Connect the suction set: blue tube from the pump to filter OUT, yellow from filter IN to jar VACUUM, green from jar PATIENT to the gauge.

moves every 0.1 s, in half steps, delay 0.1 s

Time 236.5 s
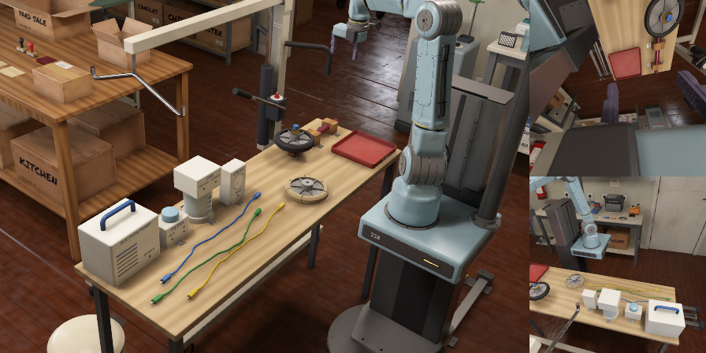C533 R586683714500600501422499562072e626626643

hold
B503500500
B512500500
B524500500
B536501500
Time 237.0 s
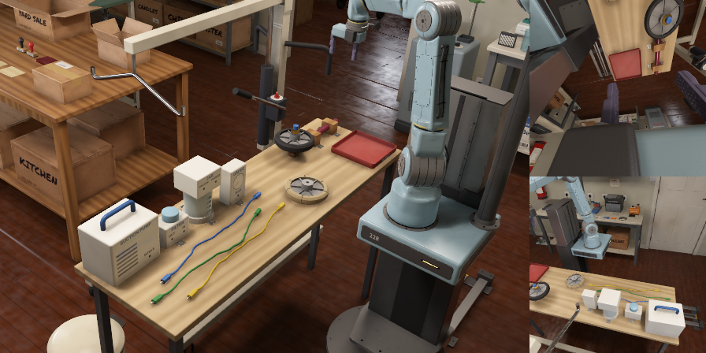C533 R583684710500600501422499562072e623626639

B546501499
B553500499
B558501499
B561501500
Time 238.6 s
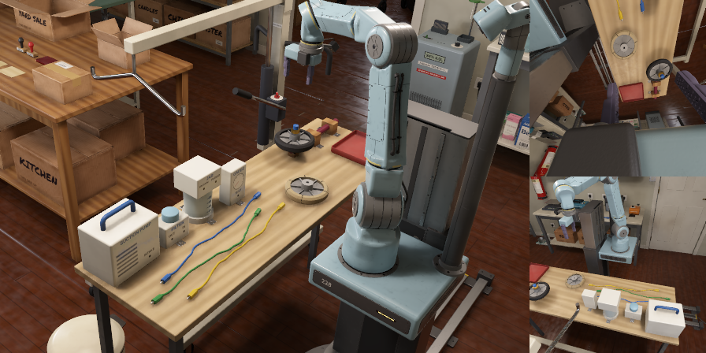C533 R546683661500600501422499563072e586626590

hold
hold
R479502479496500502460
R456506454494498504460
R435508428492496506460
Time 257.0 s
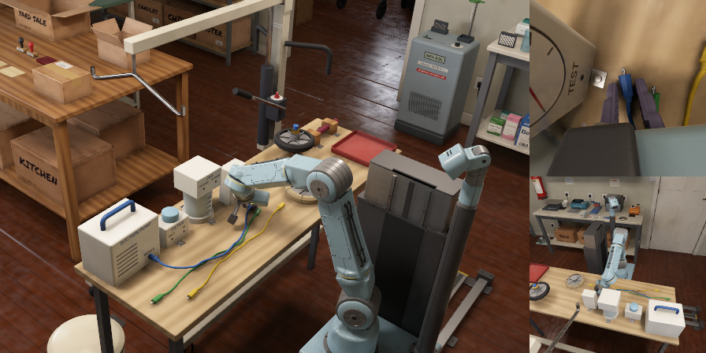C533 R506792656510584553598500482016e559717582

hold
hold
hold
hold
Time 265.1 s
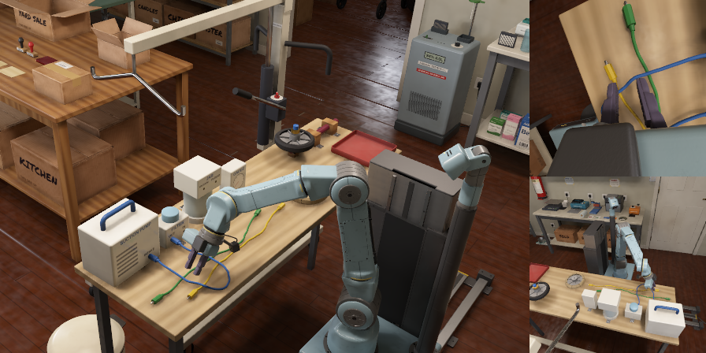C533 R474780554466585459423499564024e568713573

R509518482500476500500
R506512490500486500500
R504506496500494500500
hold
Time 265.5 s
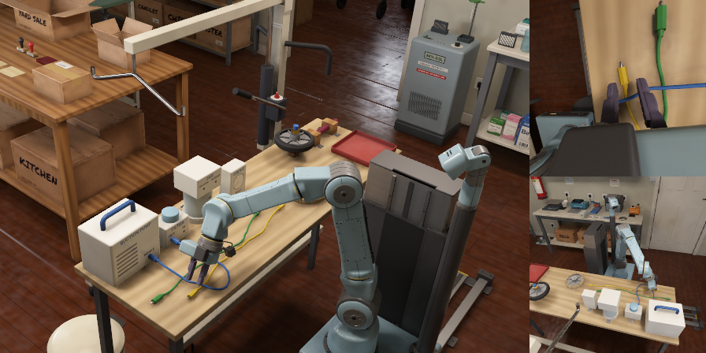C533 R475784551473585455414499551024e566714573

hold
hold
R498518492500500498500
R496536486498498498500
R494538488
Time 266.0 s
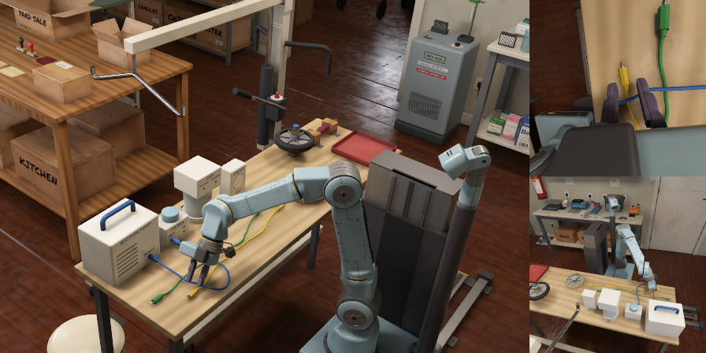C533 R475787550474585454414500550024e564715574

R496528494500500500500
R500518496
R500508498
R500502500
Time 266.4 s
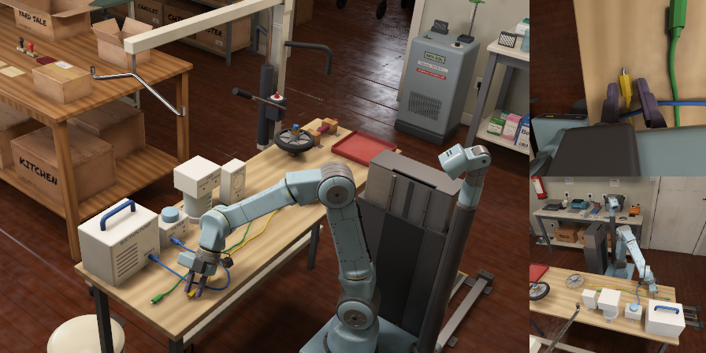C533 R475792548474585454413500550024e562715574

hold
R500500502500500500476
hold
R500500500
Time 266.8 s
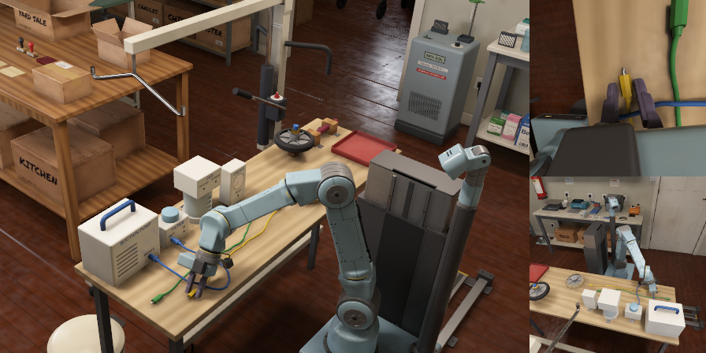C533 R474792549474585454413500550015e562715574

hold
hold
hold
hold
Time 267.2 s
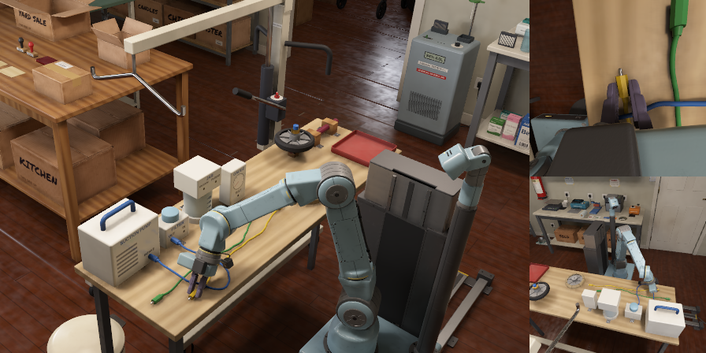C533 R474792548474585454413500550014e562715574

hold
R498470502500504500500
R496440510500510500500
R495430528502528500500
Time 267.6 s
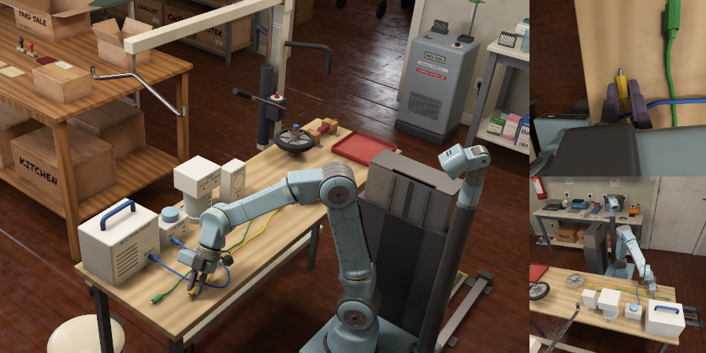C533 R474786549472585455415500553014e565714573

R490436546502546500500
R490450556500554502500
R490472558500554500500
R490488560500554500500
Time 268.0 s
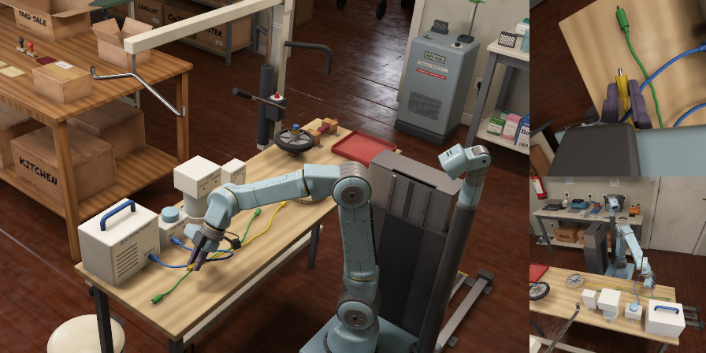C533 R472775561457585468441500581014e573713571

R488494560502554500500
R490498562502554500500
R490500562500556500500
R492502560500554500500
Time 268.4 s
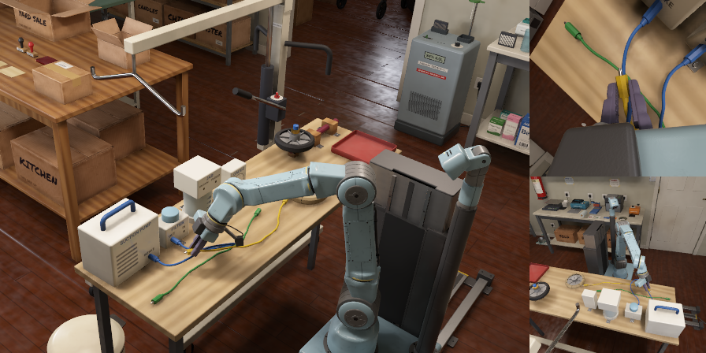C533 R470774574448585488478500598014e575712571

R492504562502556500500
R492506562502554500500
R492508562500554500500
R494508562500556500500
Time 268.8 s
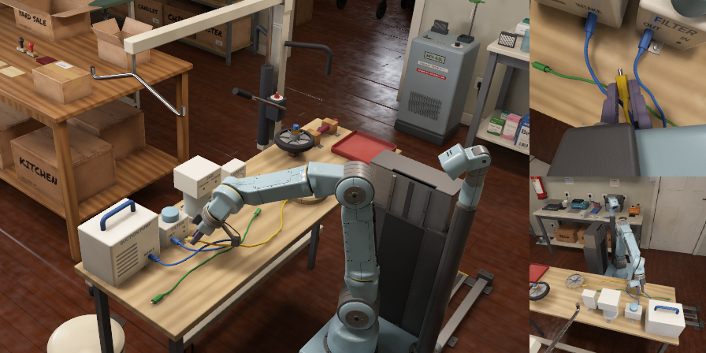C533 R468775588448585510520500598014e573712571

R496508560500554500500
R496508554500548500500
R496506546500542500500e476506511
R497504532500530498500
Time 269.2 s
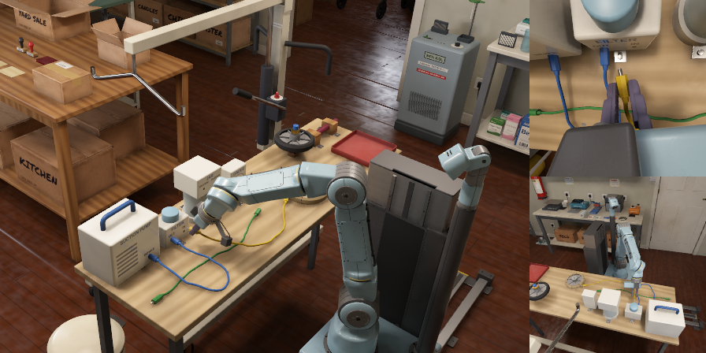C533 R467777600455585528554500584014e568714572

R501502524500520500500
R500502510
hold
hold
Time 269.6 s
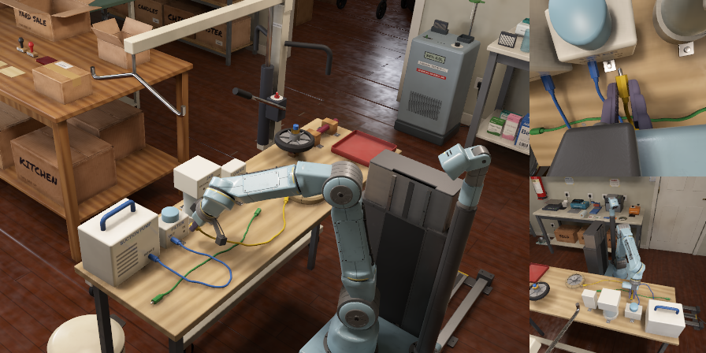C533 R467777603458585532561500579014e566714573

R496520502500502498500
R490540506
R488544508
R488536510
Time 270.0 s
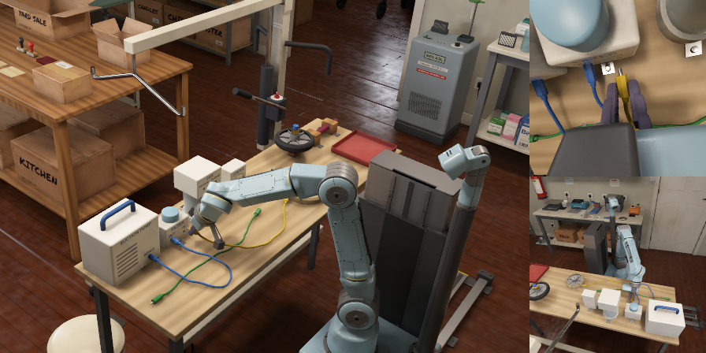C533 R466784604459585533562500579014e563715574

R488524510
R490514508500502500500
R490504508
R488500508
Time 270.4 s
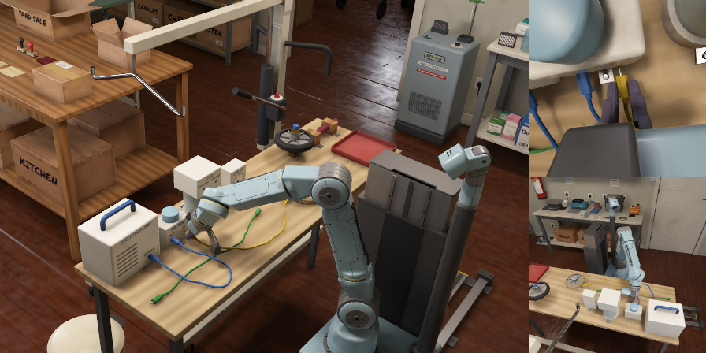C533 R463788606459585533562500578014e559716575

R486500510
R484500513
R481502515
R479504517
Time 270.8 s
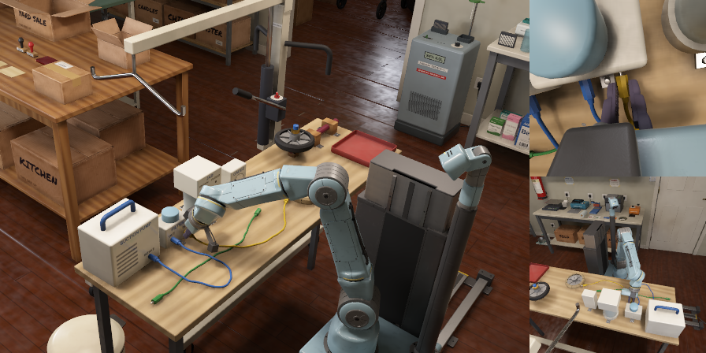C533 R462787607460586533563500578014e557717575

R475504519
R473504521
R477504519
hold
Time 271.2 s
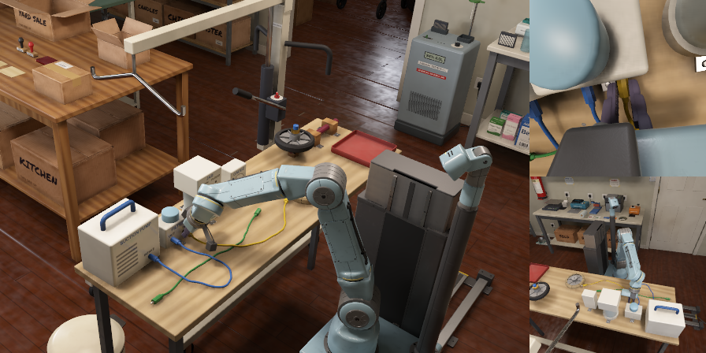C533 R461787608461586532563500578014e556717576

R482504513
R488504508
R494504506
R496502504
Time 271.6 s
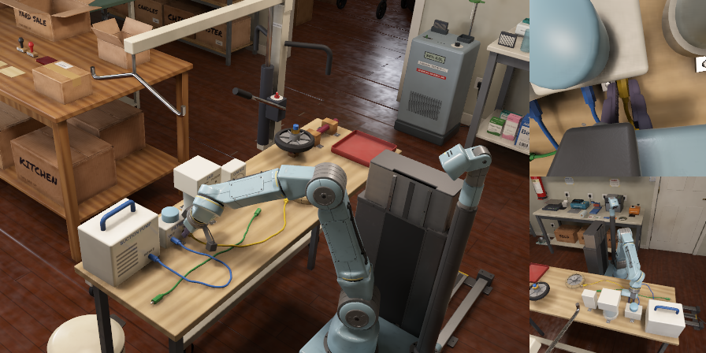C533 R461787608460586533563500578014e556717576

R498502502
hold
hold
R500500500500500500500
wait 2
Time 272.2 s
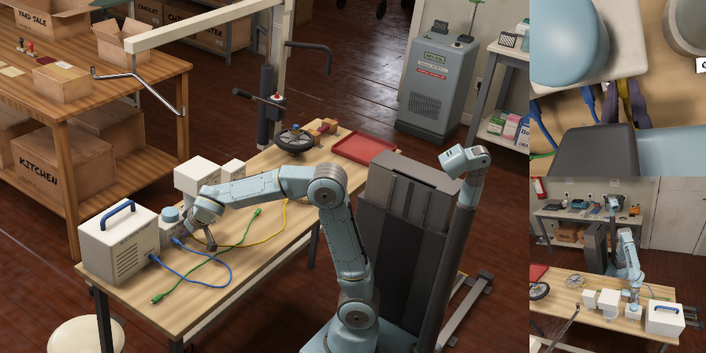C533 R461787608459585533562500578014e557717575

hold
R500500500500500500510
hold
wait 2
R504492496
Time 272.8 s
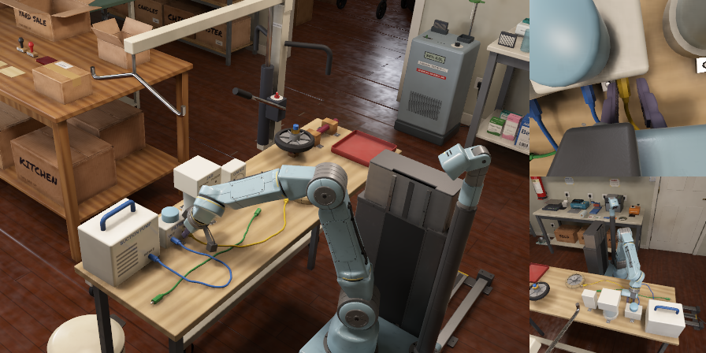C533 R461787608459585533562500578024e557717575

R512470488
R530446487500506500500
R558434504500522500500
R581436531502536500523
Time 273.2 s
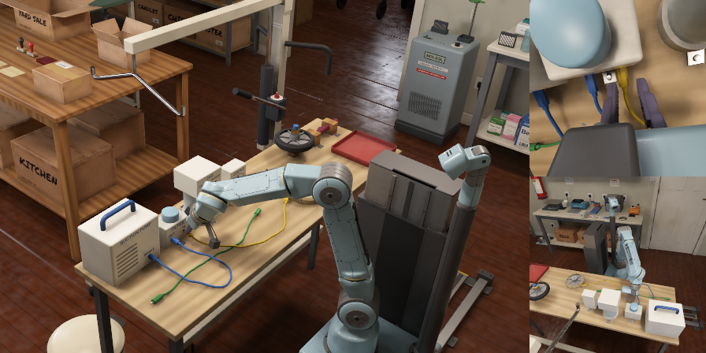C533 R466779606460585534565500576024e565714573

R592458559502546500500
R593482577500552500500
R591494587500554500500
R591502591500556498500
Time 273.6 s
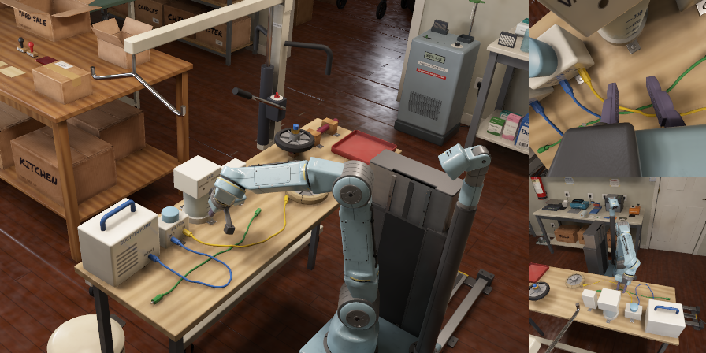C533 R486771619474585546587500549048e576712572

R589508595502556498500
R587514595502554500500
R587520595500554500500
R585524593500554498500
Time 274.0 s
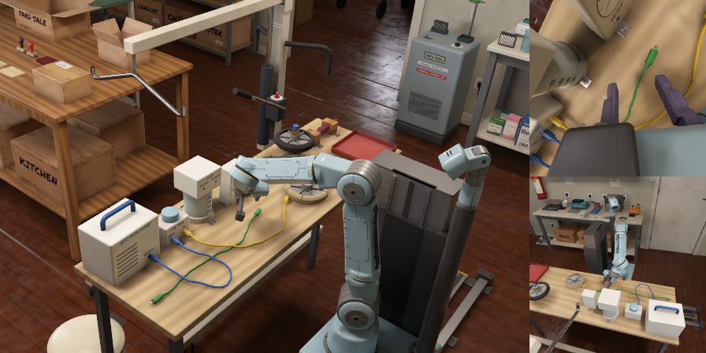C533 R505773640495585553600500509047e577712575

R583526591502552498500
R577528583500548500500
R569532574500544500500
R552528558500534500500
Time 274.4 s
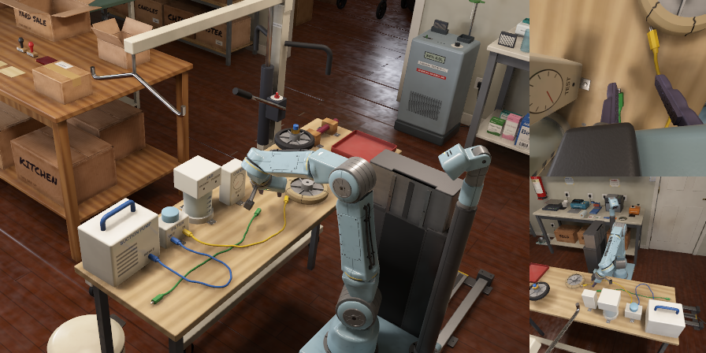C533 R523779659515585551596500471047e571714580

R538522543500524500500e485506525
R525514525500514500500
R510506510500506500500
hold
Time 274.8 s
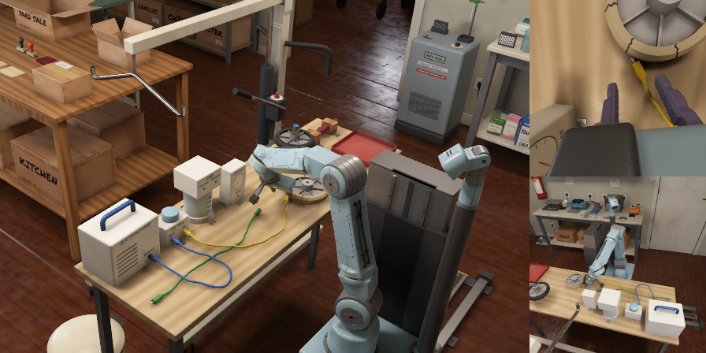C533 R531784667523585547590500456047e568715584

R498500500
R500500500
R502506502
R506524504502502500500
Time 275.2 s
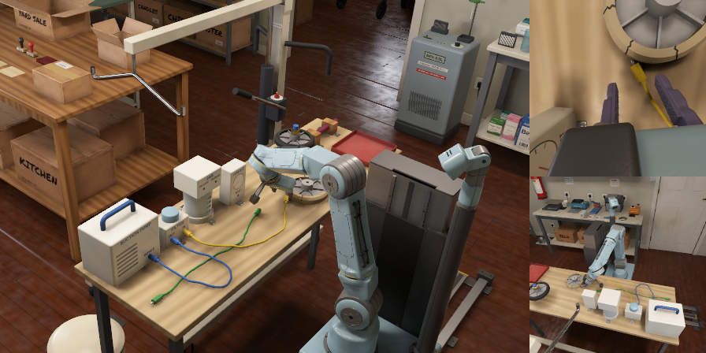C533 R531784667523585547590500456047e568715584

R508536506
R506534506
R504526506
R500516502
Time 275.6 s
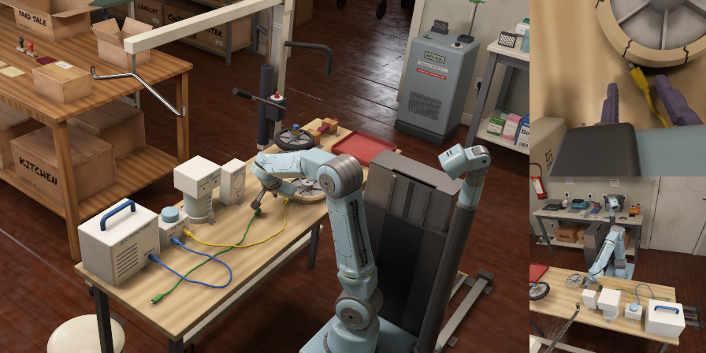C533 R532791668524585548589500455047e566716585

hold
hold
R500500500500500500460
R500500500500500500460
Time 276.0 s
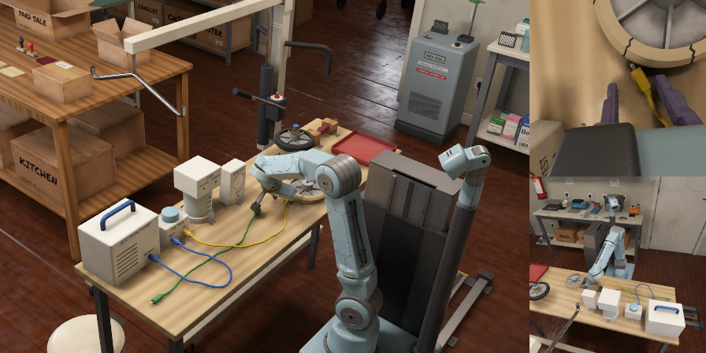C533 R532792668524585548589500455047e565716586

R500500500500500500460
R500500500500500500461
hold
hold
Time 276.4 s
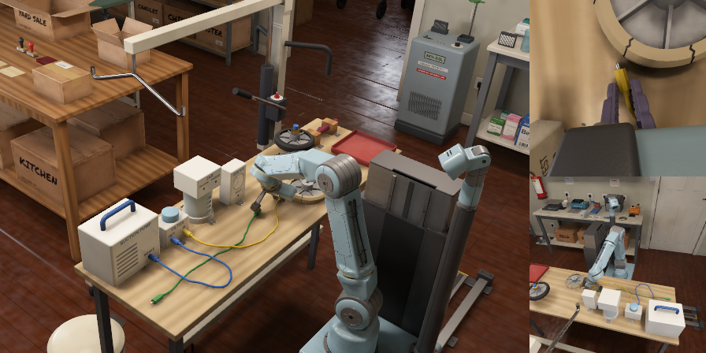C533 R532792668524584548589500455015e565716586

hold
hold
hold
hold
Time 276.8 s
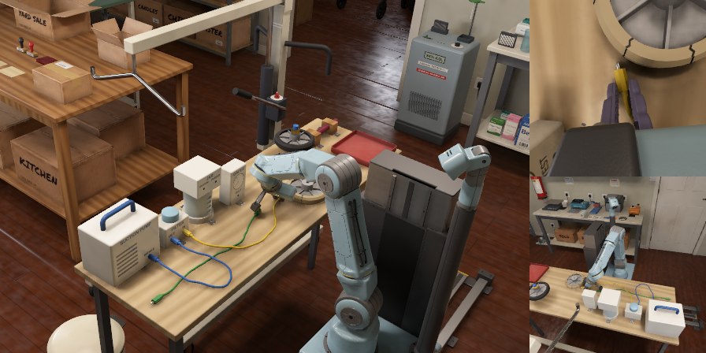C533 R532792668524584548589500455014e565716586

R498474498500498500500
R490444494500492500500
R471422477500478500500
R451416460500464500500
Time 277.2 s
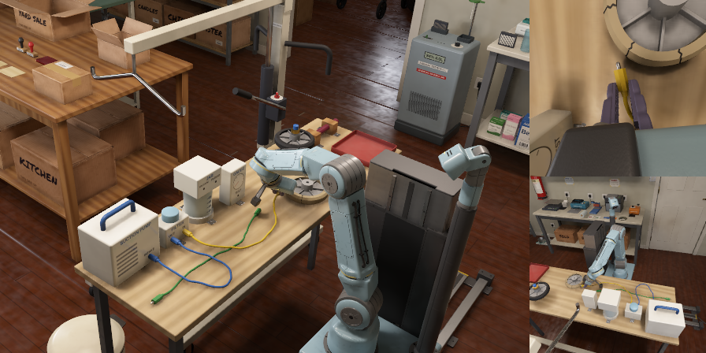C533 R529782666520585550593500463014e570714582

R440422448500454500500
R434438442498450500500
R432450440498450500500
R434458440500450500500
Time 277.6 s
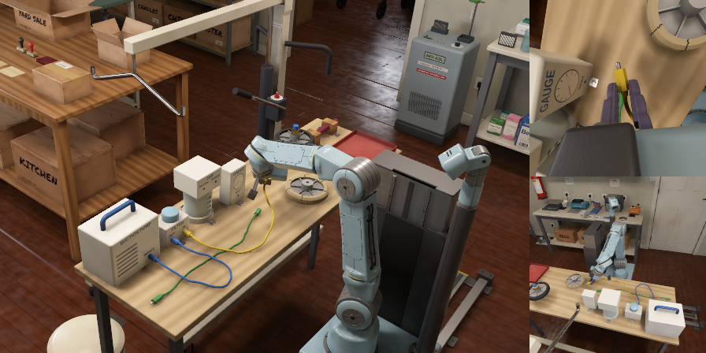C533 R515767654501585553600500498014e577712576

R432462438500448502500
R432464436500446502500
R436468438500448500500
R434468434498448500500
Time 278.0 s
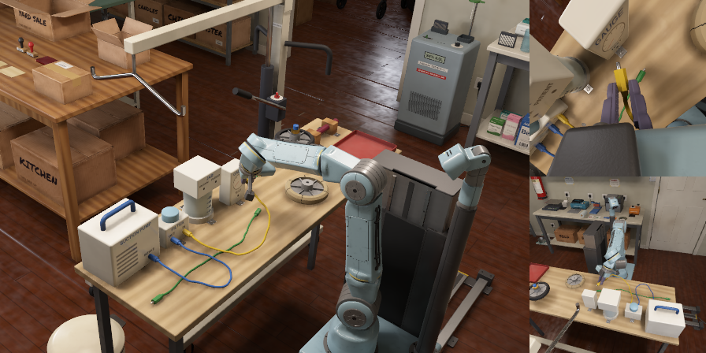C533 R502760642482585550594500533014e580712574

R434470436498450500500
R436472438500450500500
R442474444500454500500
R452480452498462502500
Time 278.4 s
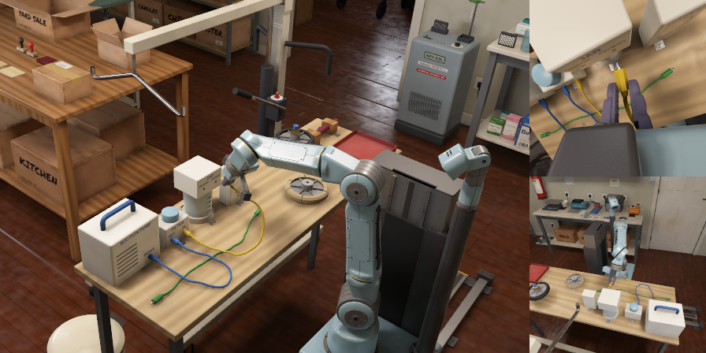C533 R486752626464585538572499569014e578712573

R467486465498474502500
R477488477500482500500
R490496490500490500500
hold
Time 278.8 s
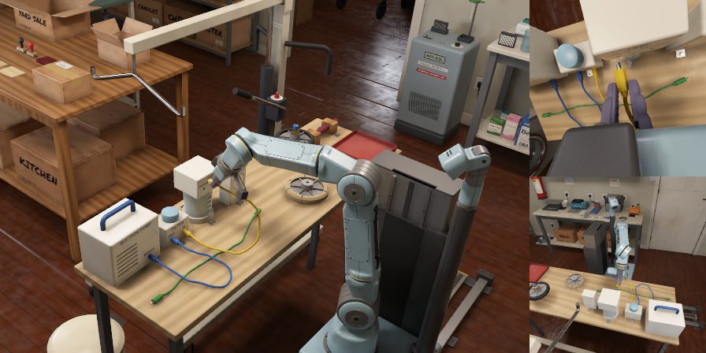C533 R481750621458585532561500579014e577712573

R500500500
hold
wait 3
R496520504502500502500
R494540508504500504500
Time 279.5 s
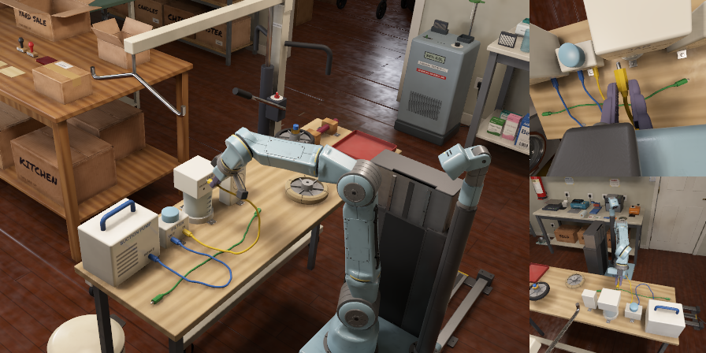C533 R481750621458585532561500579014e577712573

R492544510504500504500
R490536510
R490526508
R490514508
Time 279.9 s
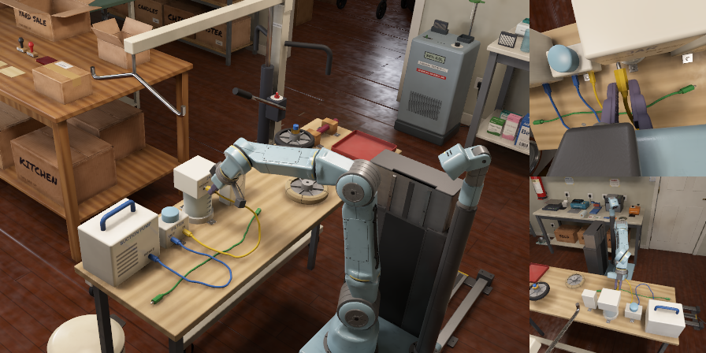C533 R479758623456583534561500579014e576712573

R488504508
R484502513
R481502515502500502500
R479502519
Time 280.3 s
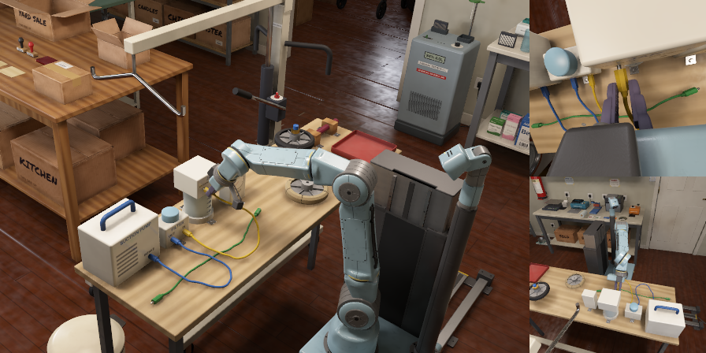C533 R478760624457584534561500579014e573713574

R475504521
R473504525
R473504525
R469504527
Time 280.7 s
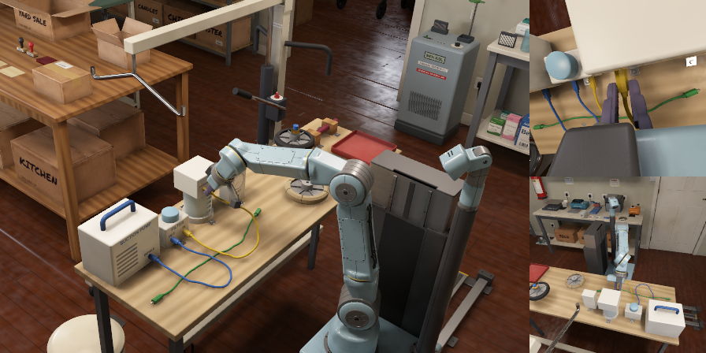C533 R476760625457584533562500579015e571713575

hold
hold
R483504517
R488504512
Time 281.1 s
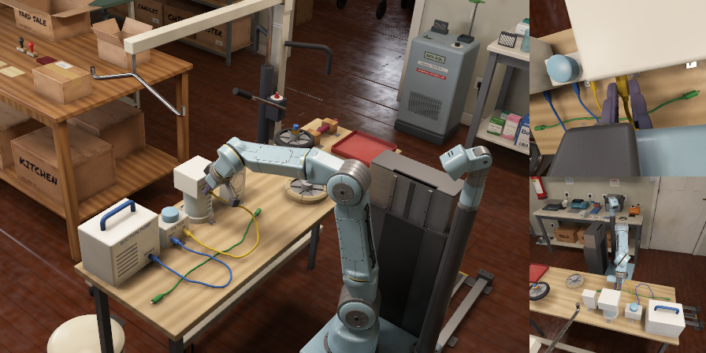C533 R475760625458584533562500579014e570713575

R494504508
R496504506
R498504506
hold
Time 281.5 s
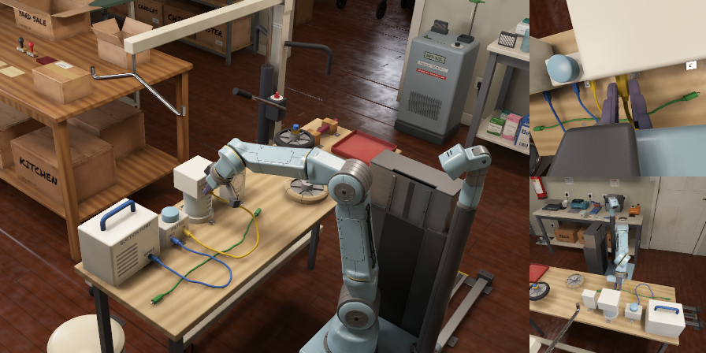C533 R475760625456583534561500579014e572713574

hold
R500500500500500500500
hold
hold
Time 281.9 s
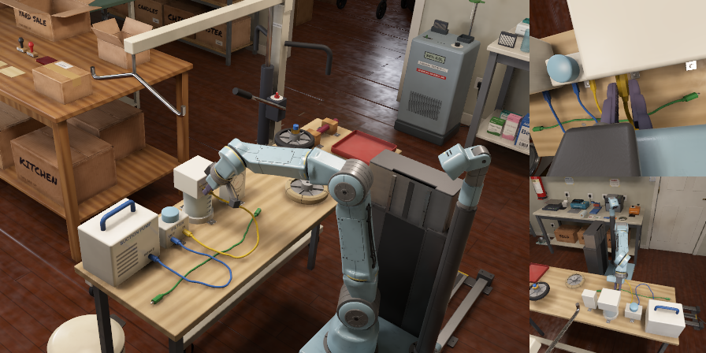C533 R475760625456583534561500579014e572713574

hold
R500500500500500500510
hold
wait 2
R504492498
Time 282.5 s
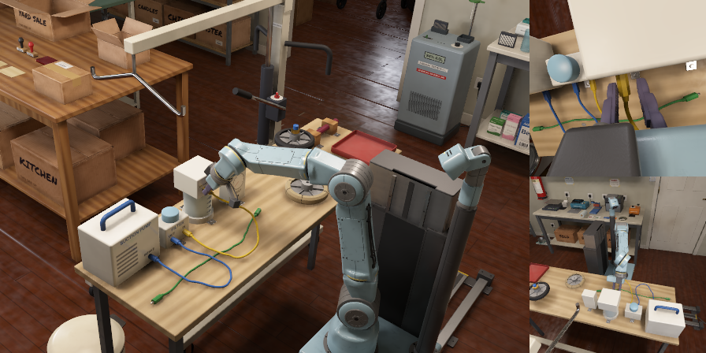C533 R475760625456583534561500579024e572713574

R512474490
R530462491502508500500
R556470508502524500500
R577490533500538500500
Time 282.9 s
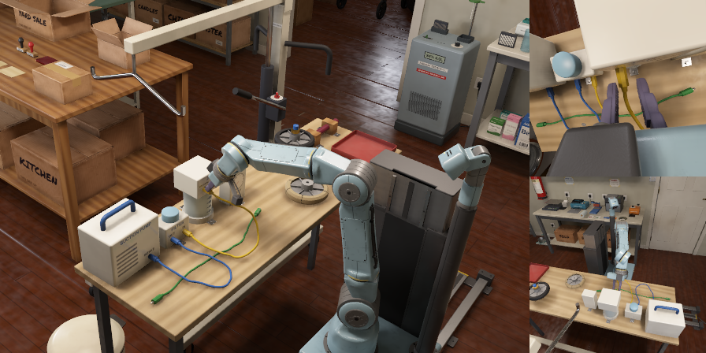C533 R480754624457583537565499576024e578712573

R580516553500546500500
R574538561502548500500
R566548564502548500500
R562550560500548500500
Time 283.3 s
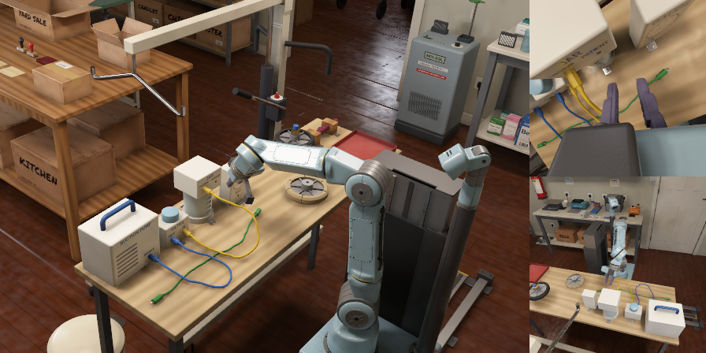C533 R495758634470582548584500554024e583711572

R552554552500548500500
R548552546500550500500
R539552537500548500500
R529550523498548500500
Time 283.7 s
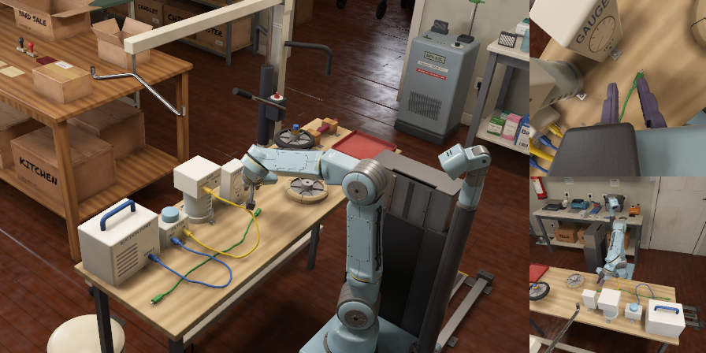C533 R508770647491582556599500515024e578712575

R518546509496548500500
R508540498496546500500
R502534490498540500500
R496528486498532500500
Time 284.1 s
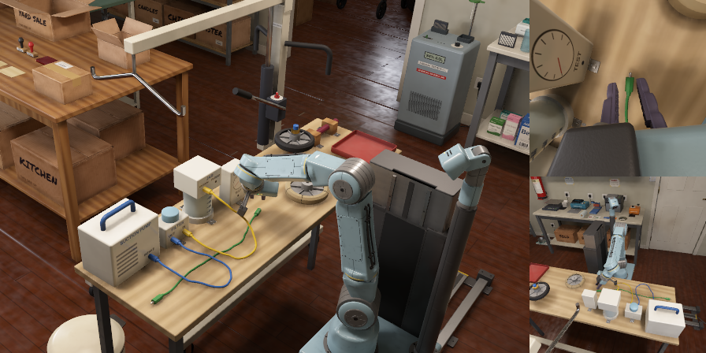C533 R512780648510584554598501480024e569714577

R496520488498524500500
R498514492498514500500
R498506496498506500500
hold
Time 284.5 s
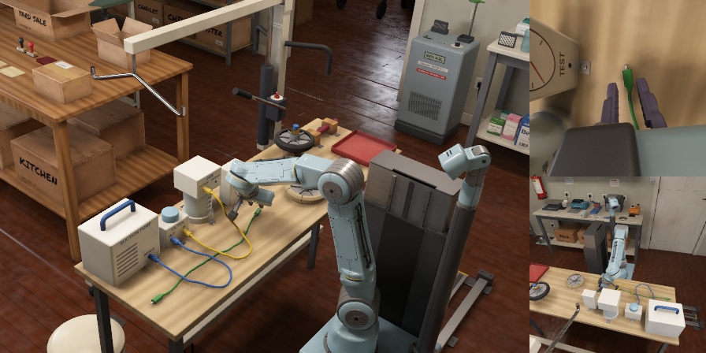C533 R511784646518584550594501465024e566714577

hold
R506520502
R510536506500502498500
R508536508
